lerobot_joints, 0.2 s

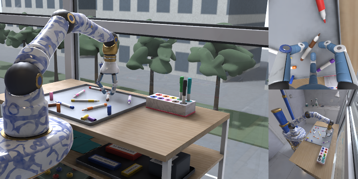R joints -36 56 -27 61 22 71 54, 600 225 810, -5 -4 -100, 74 -67 -1, 32, tips 0 -24 145, 21 12 145, -20 12 145. Torso joints 428. Base. Camera -383 -937 1222, 68 69 -25, 71 -70 2
{"j1.pos": -36.2, "j2.pos": 55.6, "j3.pos": -26.9, "j4.pos": 61.4, "j5.pos": 21.9, "j6.pos": 71.4, "j7.pos": 53.9, "grip.pos": 22, "thumb_x.pos": 0.0, "thumb_y.pos": -24.1, "thumb_z.pos": 145.4, "index_x.pos": 21.1, "index_y.pos": 12.2, "index_z.pos": 145.1, "middle_x.pos": -20.2, "middle_y.pos": 11.6, "middle_z.pos": 145.3, "t1.pos": 428.1, "forward.pos": 0.0, "left.pos": 0.0, "turn_left.pos": 0.0}

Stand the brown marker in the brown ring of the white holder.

{"j1.pos": -36.2, "j2.pos": 56.5, "j3.pos": -26.6, "j4.pos": 61.7, "j5.pos": 22.1, "j6.pos": 70.3, "j7.pos": 53.8, "grip.pos": 26, "thumb_x.pos": 0.0, "thumb_y.pos": -27.0, "thumb_z.pos": 147.2, "index_x.pos": 23.0, "index_y.pos": 13.3, "index_z.pos": 146.7, "middle_x.pos": -23.2, "middle_y.pos": 13.7, "middle_z.pos": 147.0, "t1.pos": 428.1, "forward.pos": 0.0, "left.pos": 0.0, "turn_left.pos": 0.0}
